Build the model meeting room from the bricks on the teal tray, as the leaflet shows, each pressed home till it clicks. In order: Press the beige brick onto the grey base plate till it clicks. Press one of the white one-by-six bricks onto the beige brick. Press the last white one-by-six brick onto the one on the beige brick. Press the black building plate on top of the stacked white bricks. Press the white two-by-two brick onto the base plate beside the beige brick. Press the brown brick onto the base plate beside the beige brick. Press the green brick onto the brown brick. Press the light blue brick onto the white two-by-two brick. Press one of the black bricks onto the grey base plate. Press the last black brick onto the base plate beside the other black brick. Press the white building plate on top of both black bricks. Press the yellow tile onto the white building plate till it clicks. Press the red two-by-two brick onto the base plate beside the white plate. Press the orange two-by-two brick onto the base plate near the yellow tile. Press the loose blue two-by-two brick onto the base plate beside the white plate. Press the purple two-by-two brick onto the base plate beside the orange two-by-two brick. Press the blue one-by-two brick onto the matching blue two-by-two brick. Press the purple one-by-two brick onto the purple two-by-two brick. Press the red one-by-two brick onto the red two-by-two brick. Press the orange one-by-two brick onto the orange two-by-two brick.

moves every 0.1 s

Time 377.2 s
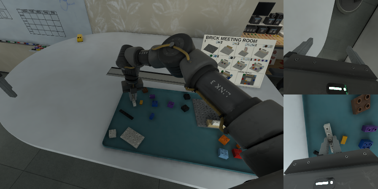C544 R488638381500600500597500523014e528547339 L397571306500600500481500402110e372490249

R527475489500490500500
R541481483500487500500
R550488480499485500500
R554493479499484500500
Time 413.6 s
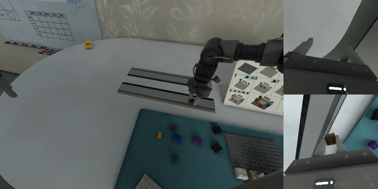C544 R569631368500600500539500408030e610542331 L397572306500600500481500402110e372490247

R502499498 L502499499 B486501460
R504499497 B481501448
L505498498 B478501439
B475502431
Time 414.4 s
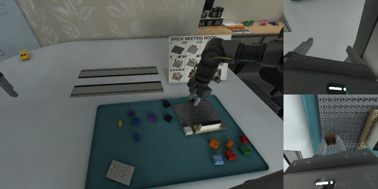C544 R569631368500600500539500408030e608542334 L398571306500600500481500402110e371490247

B475502432
B478501440
B481501449
R497499501 B485501460
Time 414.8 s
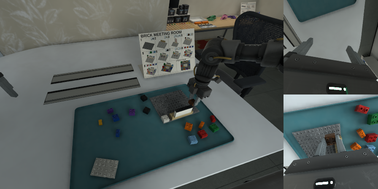C544 R569631368499600500539501408030e609542333 L398571306500600500481500402110e371490248

L497501500 B490501472
L497501500 B495500487
R497500502 L497501500
hold
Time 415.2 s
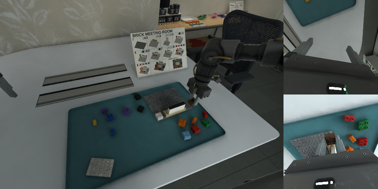C544 R568631369500600500539500408030e611542330 L397571306500600500481500402110e372491249

hold
hold
hold
R499506502
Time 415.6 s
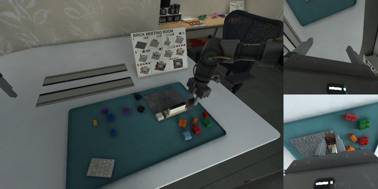C544 R569631369500600500539500408030e611542330 L397572306500600500481500402110e372491249

R495514505500499500500
R495519505
R497518503
R499513501
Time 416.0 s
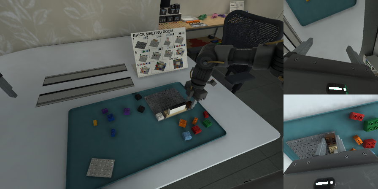C544 R567638370500600500540500408030e609545332 L397572306500600500481500402110e372490248

R501508499
hold
hold
hold
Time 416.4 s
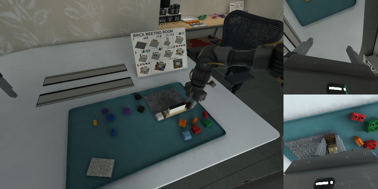C544 R567639370500600500540500408030e608546333 L397572306500600500481500402110e372491249

hold
R500502500
hold
hold
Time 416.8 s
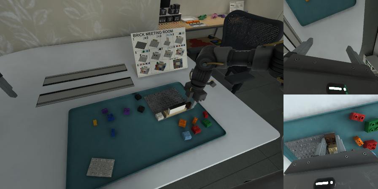C544 R567639370500600500540500408030e608546332 L397572306500600500481500402110e372491249

R500499501
R501498501
hold
R500500500
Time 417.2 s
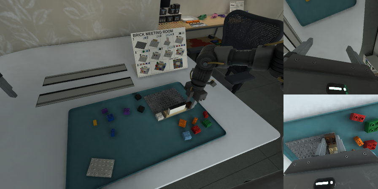C544 R567639370500600500540500408030e609546332 L397572306500600500481500402110e372491249

R500502499
R500504499
R500505500
R500507500
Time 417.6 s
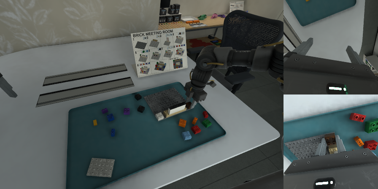C544 R567640371500600500539500408030e609547333 L397572306500600500481500402110e372491249

R500510500
R500511500
R500510500
R500509500
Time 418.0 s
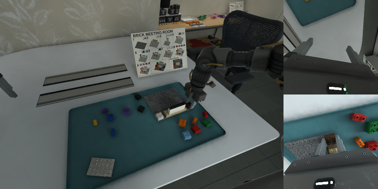C544 R568640371500600500539500408030e608547333 L397572306500600500481500402110e372491250

R500506500
R500502500
hold
hold
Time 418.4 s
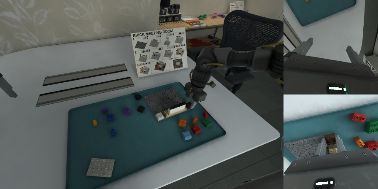C544 R567640370500600500539500408030e608547332 L397572306500600500481500402110e372491249

hold
R500502500500500500512
hold
hold
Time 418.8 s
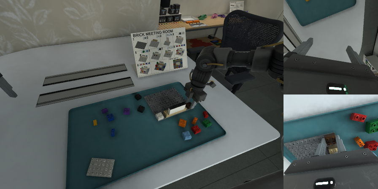C544 R567640370500600500539500408039e608547332 L397571306500600500481500402110e372491249

hold
R500498500
R500489500
R501480499
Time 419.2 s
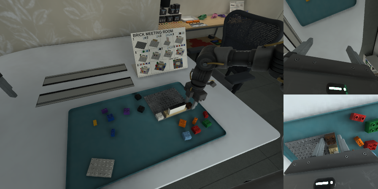C544 R567638370500600500539501408042e609547332 L397571306500600500481500402110e372491249

R504475492
R509476482499499500508e514482489
R516483470e524484482
R522492459
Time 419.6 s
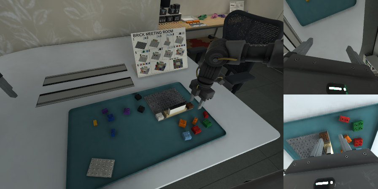C544 R572630362500600500540500408050e615541328 L397572306500600500481500402110e372491249

R526499453500499500500
R524502455
R520503463
R514502473
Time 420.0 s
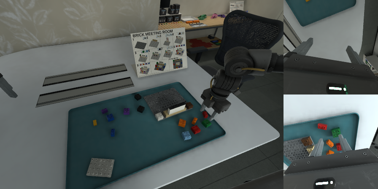C544 R580631346500600501541501409050e628543317 L397572306500600500481500402110e371491249

R508501483
R504501490
R502500495
R501500498
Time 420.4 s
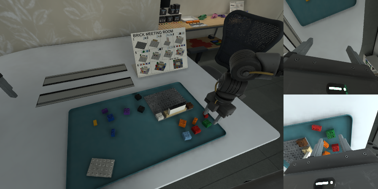C544 R583631342500600500541500409050e632544313 L397572306500600500481500402110e372491249

hold
hold
hold
R500509500500498500500
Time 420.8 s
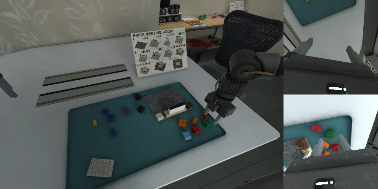C544 R583631342500600500541500409050e632544313 L397572306500600500481500402110e372491249

R501518500500496500500
R501524500500496500500e497507504
R501522500
R500517500
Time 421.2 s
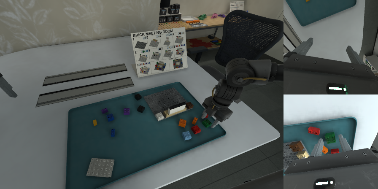C544 R583640342500600500545500411050e631546314 L397571306500600500481500402110e372491249

R500511500500500500500
R500505500
hold
hold
R500500500500500500460
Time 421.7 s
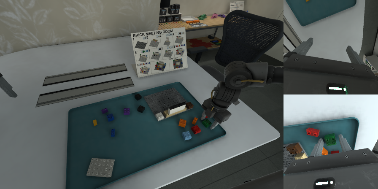C544 R583642342500600500545500411050e631548315 L397571306500600500481500402110e372491249

R500500500500500500460
R500500500500500500460
R500500499500500500460
R500500499500500500469
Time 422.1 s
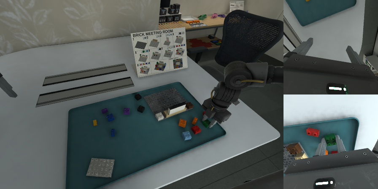C544 R583642342500600500545500411030e631548315 L397571306500600500481500402110e372490249

hold
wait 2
R500490500
R499481502
R494474510500501500500
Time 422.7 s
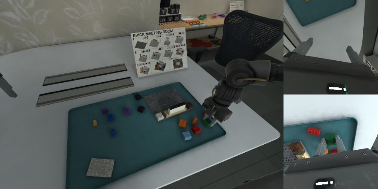C544 R583638342500600500545500411030e631546314 L397571306500600500481500402110e372490249

R488474520500502500500
R482477532
R478483541500502500500
R475489545500503500500e465489528
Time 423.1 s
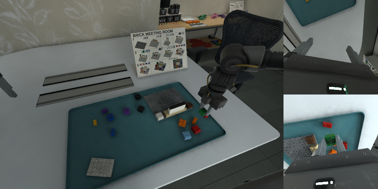C544 R577629353500600500543500410030e624541321 L397571306500600500481500402110e372491249

R476494545e463490527
R480501538500502500500
R485509528501502500500
R491515516
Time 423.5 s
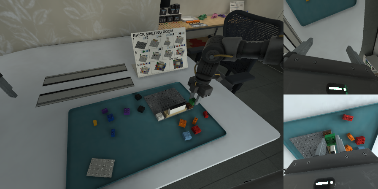C544 R569630368500600499540499408030e611540330 L397572306500600500481500402110e372491249

R497516507
R500513501
R500508500500500500500
R500504499
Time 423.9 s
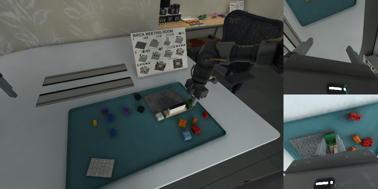C544 R567635370500600500539500408030e608543332 L397572306500600500481500402110e372491249

hold
hold
hold
hold
R501499499
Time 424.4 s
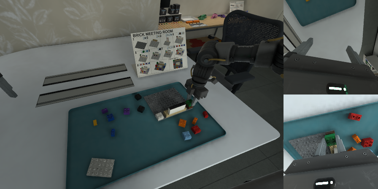C544 R567635371500600500539500408030e608543332 L397572306500600500481500402110e372491249

R501498499
hold
R500500500
R500502500
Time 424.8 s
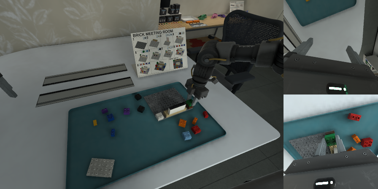C544 R568634370500600500539500408030e609542332 L397572306500600500481500402110e372491249

R500504500
R500506500
R500507500
R500509500
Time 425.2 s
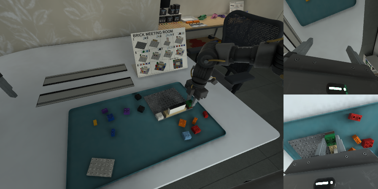C544 R568636371500600500539500408030e609543332 L397572306500600500481500402110e372491249

R500510500
R500510500
R500509500
R500506500
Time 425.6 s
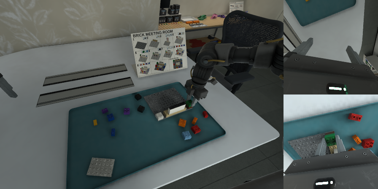C544 R568636371500600500539500408030e608544333 L397572306500600500481500402110e372491250

R500502500
hold
hold
hold
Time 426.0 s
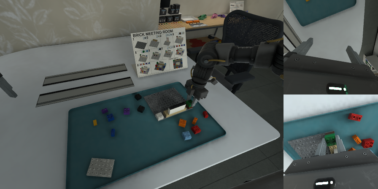C544 R568636371500600500539500408030e608543332 L397572306500600500481500402110e372491249

R500502500500500500512
hold
hold
hold
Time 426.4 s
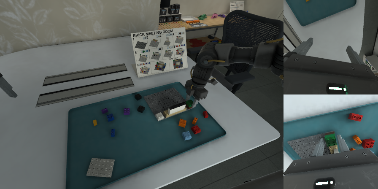C544 R568636370500600500539500408042e608544332 L397572306500600500481500402110e372491249

R500498499
R500489499
R500479499
R499467496500502500500e502477495
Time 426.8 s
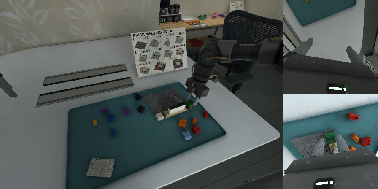C544 R568631370500600500539500408042e609542331 L397572306500600500481500402110e372491249

R497463489500504500508e503469492
R492469477500505500500e507474490
R489482464500505500500e508481490
R486496455499506500500e506489493
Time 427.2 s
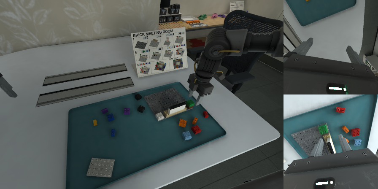C544 R564620360500600501533501406050e612532328 L397572306500600500481500402110e372491249

R485506451499506500500e504496496
R484513450499506500500e501503500
R483514450500506500500
R484514451499507500500
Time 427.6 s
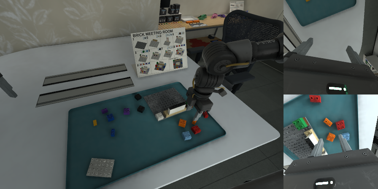C544 R558625340500600501524501403050e612531327 L397572306500600500481500402110e372491249

R485514454499506501500
R488512462499505501500
R491510473500503500500
R495509484500502500500
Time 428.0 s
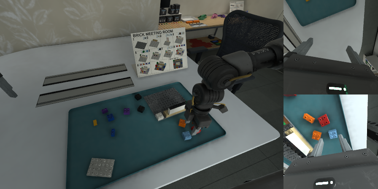C544 R553629326500600501518501402050e608534330 L397572306500600500481500402110e372491249

R497507491
R499504497
hold
hold
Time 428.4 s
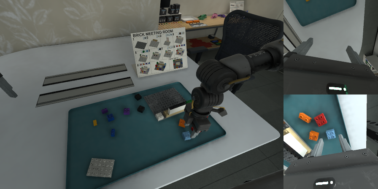C544 R553631325500600500518500402050e607536331 L397572306500600500481500402110e372491249

hold
R500509499
R499518499500498500500
R500524499e494514506
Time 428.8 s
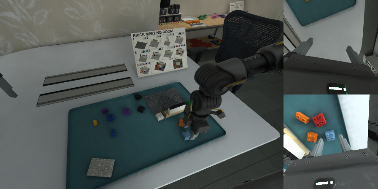C544 R553635325500600500519500402050e607539332 L397572306500600500481500402110e372491249

R500523500e494513505
R500518500e497513503
R500511500
R500504499
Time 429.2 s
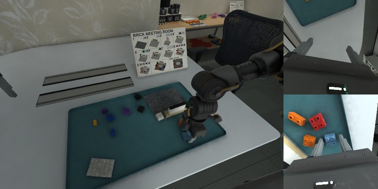C544 R553642325500600500520500402050e605543333 L397571306500600500481500402110e372490249

R500501499
hold
R500500500500500500460
R500500500500500500460
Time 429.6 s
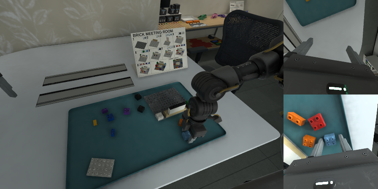C544 R553642324500600500520500402046e605543334 L397571306500600500481500402110e372490249

R500500500500500500460
R500500500500500500461
hold
hold
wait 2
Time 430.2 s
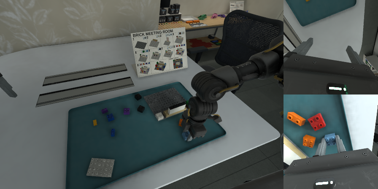C544 R553642324500600500520500402030e605544334 L397571306500600500481500402110e372490249

R500489500500499500500
R498478502
R488472510500497500500
R478474519499495500500
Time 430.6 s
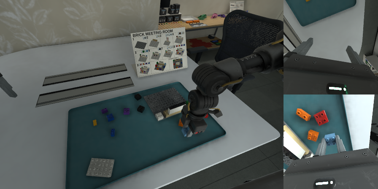C544 R550634327500600500522500403030e605538333 L397571306500600500481500402110e371490249

R467480530500493500500
R460486536500493500500e463486513
R457490539500493500500e458490514
R458492538500493500500e458492512
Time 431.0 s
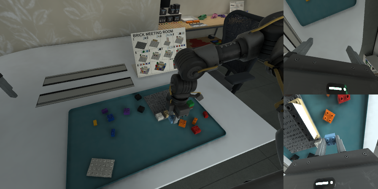C544 R535628341500600499532499405030e591533338 L397572306500600500481500402110e372491249

R462499534501493500500
R468506529501494500500
R480514518501496500500
R491518508
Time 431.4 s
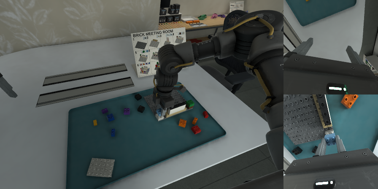C544 R524631351501600500539499408030e578534342 L397572306500600500481500402110e372491249

R499516503501499501500
R501511501
hold
hold
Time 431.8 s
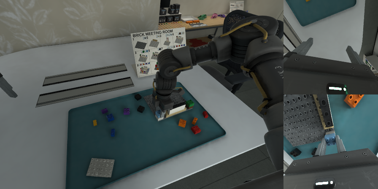C544 R523635352500600500539501408030e577537342 L397572306500600500481500402110e372491249

R500502499
hold
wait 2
R500500499
R500498499
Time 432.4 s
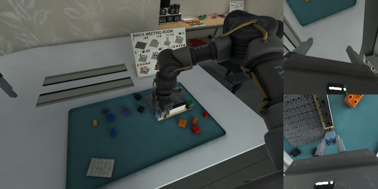C544 R523635351500600500539500408030e577537342 L397572306500600500481500402110e372491249

hold
R501500499
R501503499
R501504500
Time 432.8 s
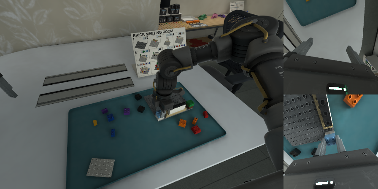C544 R523635351500600500539500408030e577537342 L397572306500600500481500402110e372491249

R500506500
R500509500
R500511500
R500514500
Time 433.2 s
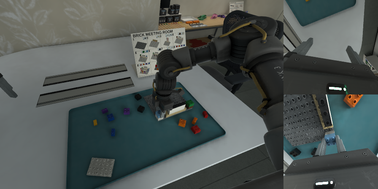C544 R523635352500600501539501408030e576538343 L397572306500600500481500402110e372491250

hold
hold
R501510500
R501507500
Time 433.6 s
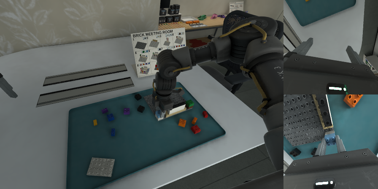C544 R523635352500600501539501408030e577538343 L397572306500600500481500402110e372491250

R501506500
hold
hold
R500504500
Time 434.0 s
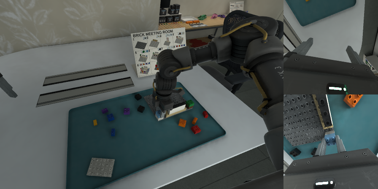C544 R523635352500600501539501408030e577538343 L397572306500600500481500402110e372491249

R500502500
R500501500
R501499501499500500500
R501498501
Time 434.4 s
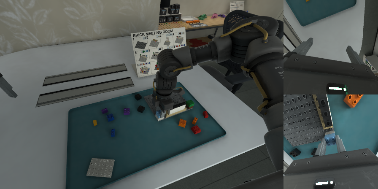C544 R523634351500600500539500408030e577538342 L397572306500600500481500402110e372491249

hold
R500500499
R500501499
R500502500
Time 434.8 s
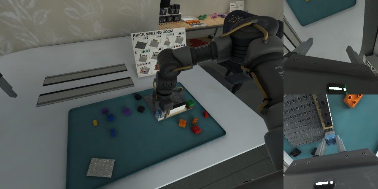C544 R523634351500600500539500408030e577538342 L397572306500600500481500402110e372491249

R500503500
R500503500
R500503500
R500505500
